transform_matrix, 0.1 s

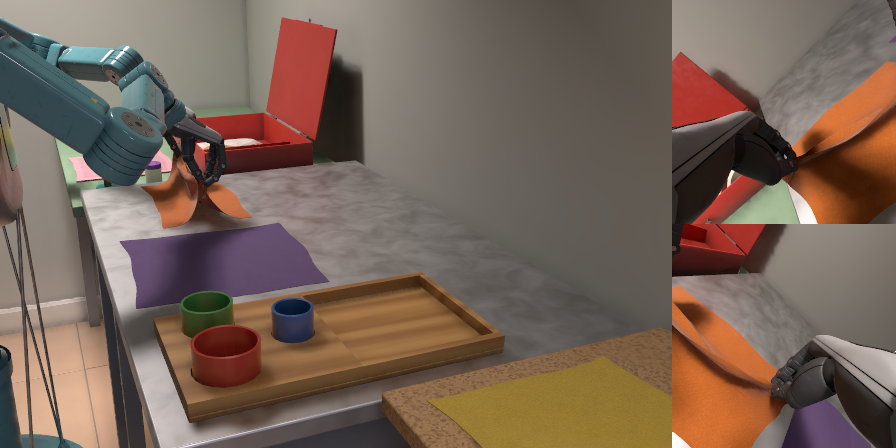R 482 -82 80, 0 0 -100, 100 -10 0, 0, tips 15 40 124, 22 51 126, 4 50 124. L 505 151 82, 1 0 -100, -100 10 -1, 0, tips 17 -40 123, 22 -53 125, 5 -49 123. Base. Camera 35 -1470 498, 44 83 -34, 88 -47 0
right matrix: 0.100 0.995 0.004 0.482 0.995 -0.100 0.001 -0.082 0.001 0.003 -1.000 0.080; gripper: 0.000; thumb: 0.015 0.040 0.124; index: 0.022 0.051 0.126; middle: 0.004 0.050 0.124
left matrix: -0.097 -0.995 0.005 0.505 -0.995 0.097 0.001 0.151 -0.002 -0.005 -1.000 0.082; gripper: 0.000; thumb: 0.017 -0.040 0.123; index: 0.022 -0.053 0.125; middle: 0.005 -0.049 0.123
base: 0.000 0.000 0.000

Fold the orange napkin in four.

right matrix: 0.100 0.995 0.005 0.502 0.995 -0.100 0.001 -0.084 0.001 0.005 -1.000 0.099; thumb: 0.019 0.071 0.108; index: 0.019 0.028 0.114; middle: 0.005 0.043 0.119
left matrix: -0.096 -0.995 0.006 0.525 -0.995 0.096 0.001 0.149 -0.002 -0.006 -1.000 0.100; thumb: 0.020 -0.070 0.108; index: 0.019 -0.032 0.114; middle: 0.005 -0.043 0.119
